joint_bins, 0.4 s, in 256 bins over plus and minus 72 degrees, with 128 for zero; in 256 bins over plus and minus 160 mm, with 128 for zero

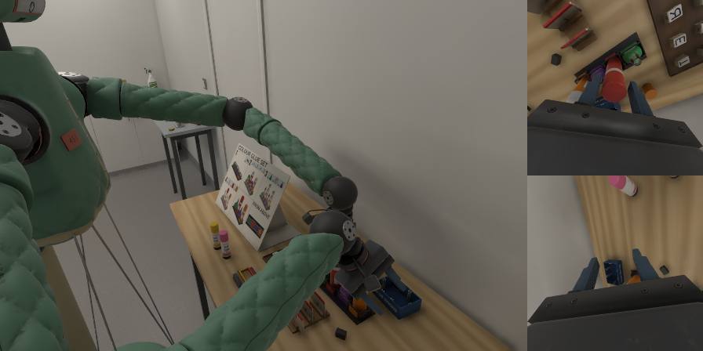R joints 44 61 -53 108 -142 71 123, 823 -447 208, 57 -15 -81, -82 -24 -52, 60. L joints 78 3 -99 72 -99 77 -137, 811 -214 130, 0 0 -100, 46 89 0, 48. Torso joints 812. Base. Camera 500 -892 756, 15 89 -44, 98 -20 -7

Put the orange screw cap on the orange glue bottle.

130 126 126 127 128 129 120 138 130 129 129 129 129 130 128 112 128 128 128 128
